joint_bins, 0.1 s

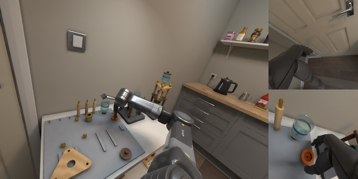R joints -48 79 67 106 52 -80 68, 413 -621 53, 1 0 -100, 49 -87 0, 67, tips 15 6 124, 24 87 125, 6 87 126, -9 40 66, -22 39 60. L joints 123 16 -53 77 64 -115 50, 568 79 383, 0 0 -100, -100 0 0, 96, tips 15 12 123, 21 -106 124, 4 -106 125, -13 -107 122, -28 -104 102. Torso joints 130. Base. Head -68 17. Camera 161 -89 498, 27 -89 -37, -90 -37 23

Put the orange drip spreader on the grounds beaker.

127 128 124 128 126 132 130 177 128 128 128 128 128 128 128 128 128 128 128 128 128 128 128 128 128 128 128 128 128 128 255 128 128 128 128 128 128 128 128 128 128 128 128 128 128 128 128 128 128 128 128 128
